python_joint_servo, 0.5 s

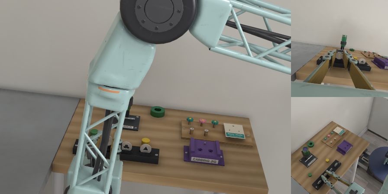R joints -7 72 102 -83 87 -7, 757 -253 58, 0 -100 -7, -100 0 0, 30. Torso joints 154. Camera 642 822 734, 2 -90 -44, -99 -7 10
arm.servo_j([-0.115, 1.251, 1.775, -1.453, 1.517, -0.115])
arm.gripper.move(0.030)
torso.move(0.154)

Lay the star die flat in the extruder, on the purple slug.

arm.servo_j([-0.013, 1.000, 1.916, -1.459, 1.148, -0.250])
arm.gripper.move(0.028)
